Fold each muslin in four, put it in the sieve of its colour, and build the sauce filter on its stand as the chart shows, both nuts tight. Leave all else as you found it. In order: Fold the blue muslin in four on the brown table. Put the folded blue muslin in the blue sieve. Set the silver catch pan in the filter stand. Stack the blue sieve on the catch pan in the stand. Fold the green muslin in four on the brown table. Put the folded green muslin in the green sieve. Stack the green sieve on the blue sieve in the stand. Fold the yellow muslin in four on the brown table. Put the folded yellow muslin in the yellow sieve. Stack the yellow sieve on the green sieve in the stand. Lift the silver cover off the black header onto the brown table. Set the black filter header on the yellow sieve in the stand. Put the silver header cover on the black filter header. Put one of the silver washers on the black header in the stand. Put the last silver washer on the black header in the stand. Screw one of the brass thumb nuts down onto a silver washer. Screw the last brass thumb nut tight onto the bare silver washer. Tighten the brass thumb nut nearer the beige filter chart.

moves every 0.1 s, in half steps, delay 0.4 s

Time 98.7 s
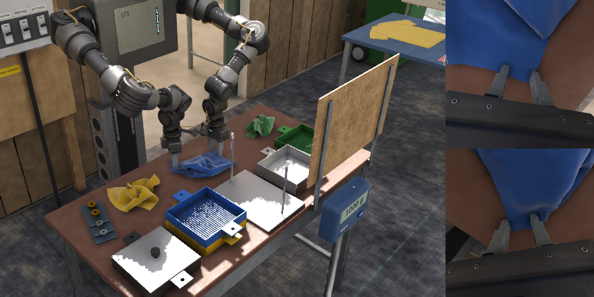C534 R453762612500600499525499403036e430665564 L492762632500600500428500570038e529654662

R499504501 L499506501503500500497
L499506501503500500509
hold
R499506501503500500496 L499506501501500501497
hold
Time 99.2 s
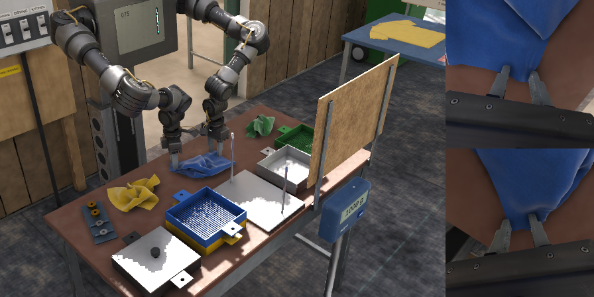C534 R453762612500600499525499403032e430665564 L492762632500600500428500570032e529654663

hold
R500504500
R499504501501500501496 L500506500501500501497
R499506501
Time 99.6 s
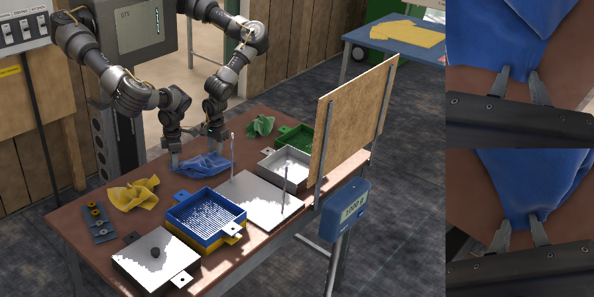C534 R453762612501600499525499403029e429665564 L492762632500600500428500569031e529654662

hold
hold
R499504501501500501496 L500506503500500500496
hold
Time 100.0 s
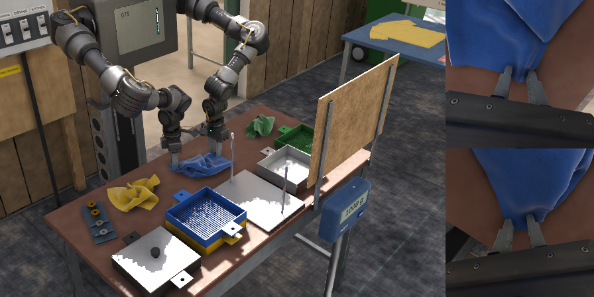C534 R453762612501600499525499403025e429665564 L492762632500600500428500569027e529654662

R500506500
hold
R499506501501500501497 L501506501503500500496
R499504501
R499504501501500501497 L500506500
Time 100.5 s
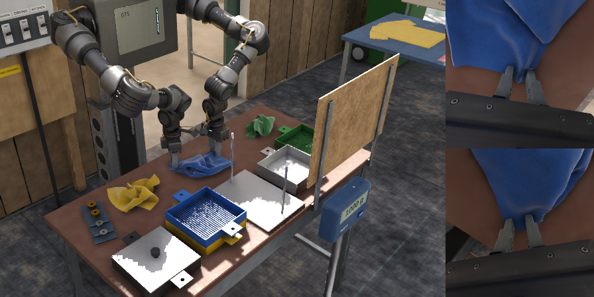C534 R453762612501600499525499403021e429665564 L492762632500600500428500569023e529654663

R500506500503500500491
R500506500503500500497 L500506500501500501496
R499506501501500501505
hold
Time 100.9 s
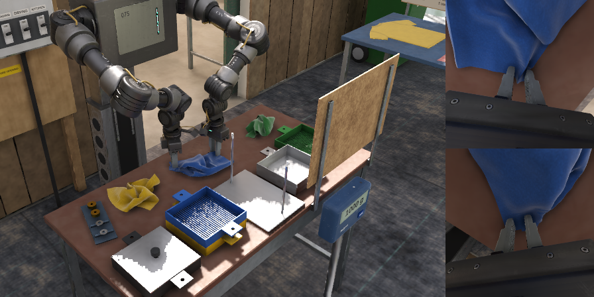C534 R453762612500600499525499403019e429665564 L492762632500600500428500569019e529654662

R500504500
R500504500501500501496 L499506501500500500496
R500506500
hold
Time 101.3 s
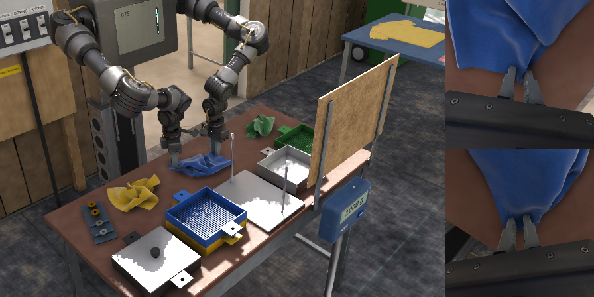C534 R453762612501600500525500403014e429665564 L492762632500600500428500569016e529654662

hold
R500506500501500501497 L501506501501500501496
hold
R500504500501500501503
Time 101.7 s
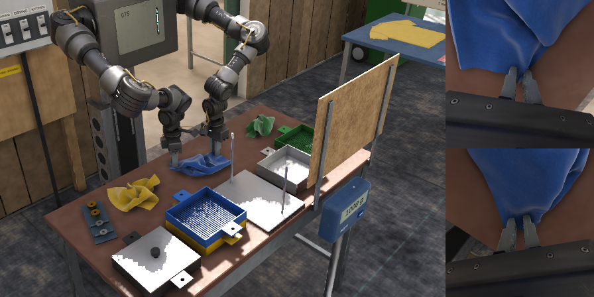C534 R453762612500600500525500403011e429665564 L492762632500600500428500569013e529654662

hold
R500506500500500500495 L501506501501500499495
hold
hold
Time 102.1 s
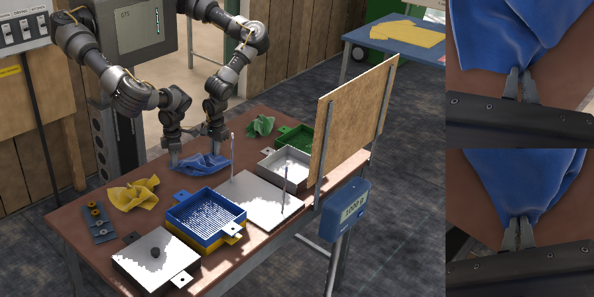C534 R453762612500600500525500403006e429665564 L492762632500600500428500569008e529654662

hold
hold
R499504501
hold
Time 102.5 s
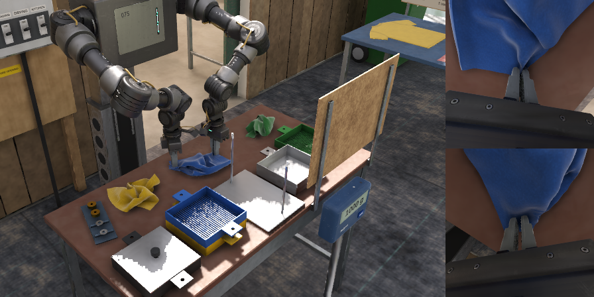C534 R453762612500600499525499403006e429665564 L492762632500600500428500569004e529654662

R500506500
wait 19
R500504500
hold
R500506500
hold
hold
hold
hold
hold
hold
hold
hold
hold
hold
hold
R500504500
hold
R500506500
hold
hold
hold
hold
hold
hold
hold
hold
R499496501503500500500
R499488501503500500508
R499488501501500501500
R500494503499500501511
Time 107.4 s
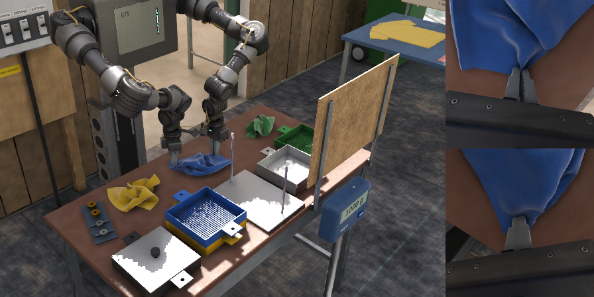C534 R453762612500600499525499403000e429665564 L492762632500600500428500569004e529654662

R498498507
R497500508497500500509
R496500510
R494500511497500500508
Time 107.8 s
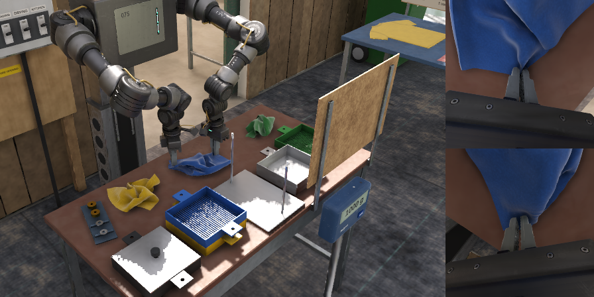C534 R453760612500600500525500403012e429664563 L492762632500600500428500569004e529654662

R494500511
R496502510499498499505
R500502506499498499500
R500504503497500500500
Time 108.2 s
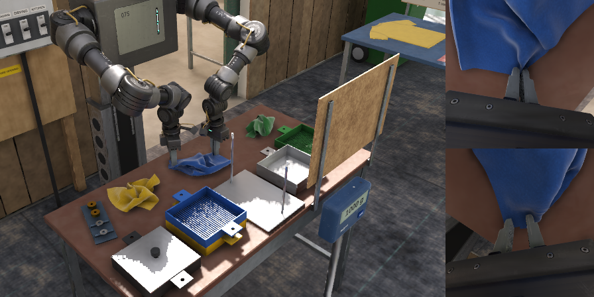C534 R452760614500600499525499403029e430664565 L492762632500600500428500569004e529654662

R500508500
R500512500
R500510500
hold
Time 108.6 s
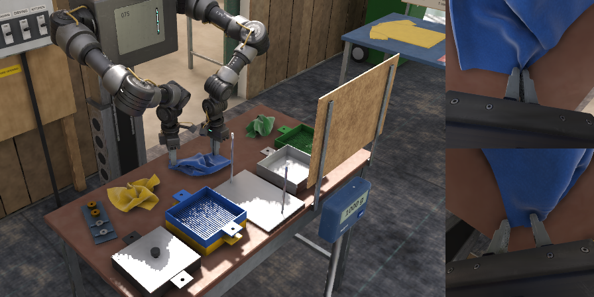C534 R451760616501600498526497403036e432665566 L492762632500600500428500569004e529654662

hold
hold
R501502499
R501504499
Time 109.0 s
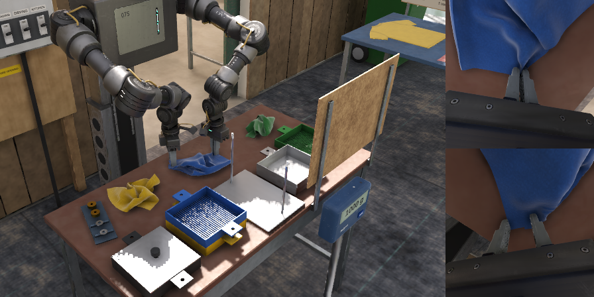C534 R451762616500600497526497403036e432666567 L492762632500600500428500569004e529654662

hold
R500504500
R500506500
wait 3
R500506500499500499500
R501506499496500499500
hold
R501504499497500500500
hold
